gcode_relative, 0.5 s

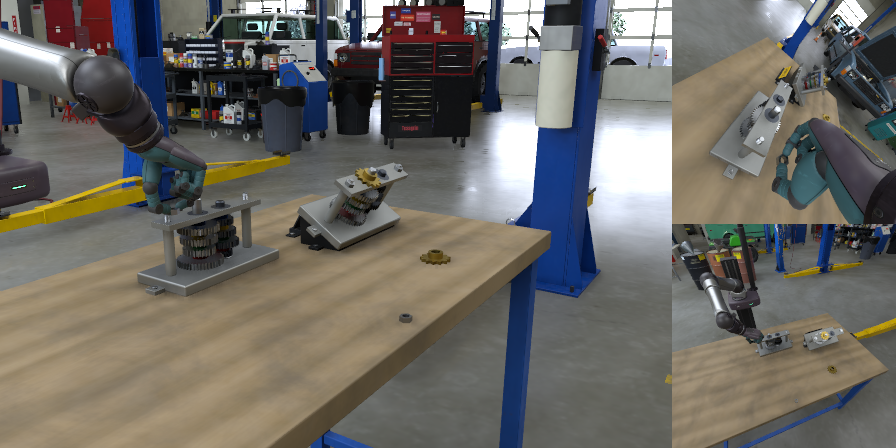R 677 43 995, 1 0 -100, 6 100 0, 5, tips 18 32 107, 18 60 108, 7 45 63, -10 43 56, -22 42 51. Base. Camera 1447 -638 1256, -54 80 -27, 83 56 0

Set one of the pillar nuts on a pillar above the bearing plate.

G91 G1 X-34.4 Y15.7 Z5.1 A0.1 B0.1 C13.6 S0.0
